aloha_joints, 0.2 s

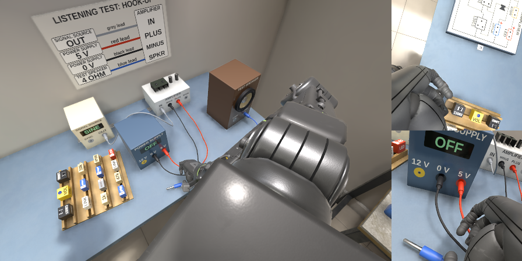R joints -2 73 -64 134 -23 -64 134, 298 -252 846, 21 31 -93, 83 -56 0, 13, tips 15 21 90, 15 57 92, 5 37 62, -8 34 55, -18 32 50. L joints 107 58 -116 133 -120 61 32, 481 153 1079, 69 -57 -45, 12 -52 84, 31, tips 12 -9 91, 13 -70 92, 5 -36 62, -8 -34 56, -18 -32 50. Torso joints 810. Base. Head -53 52. Camera 97 -61 1473, 37 -49 -79, -80 -60 0
[1.867, 1.008, -2.029, 2.322, -2.101, 1.068, 0.563, 0.39, 0.012, -0.009, 0.091, 0.013, -0.070, 0.092, 0.005, -0.036, 0.062, -0.008, -0.034, 0.056, -0.018, -0.032, 0.050, -0.039, 1.271, -1.121, 2.335, -0.394, -1.113, 2.335, 0.17, 0.015, 0.021, 0.090, 0.015, 0.057, 0.092, 0.005, 0.037, 0.062, -0.008, 0.034, 0.055, -0.018, 0.032, 0.050, 0.810, 0.000, 0.000, 0.000, -0.927, 0.908]

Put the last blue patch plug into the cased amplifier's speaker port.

[1.867, 1.008, -2.029, 2.322, -2.100, 1.068, 0.563, 0.39, 0.012, -0.009, 0.092, 0.012, -0.070, 0.092, 0.005, -0.036, 0.062, -0.009, -0.034, 0.055, -0.017, -0.032, 0.050, -0.034, 1.249, -1.122, 2.318, -0.393, -1.113, 2.325, 0.16, 0.015, 0.021, 0.090, 0.014, 0.057, 0.092, 0.005, 0.037, 0.062, -0.008, 0.033, 0.055, -0.017, 0.032, 0.050, 0.810, 0.000, 0.000, 0.000, -0.927, 0.908]
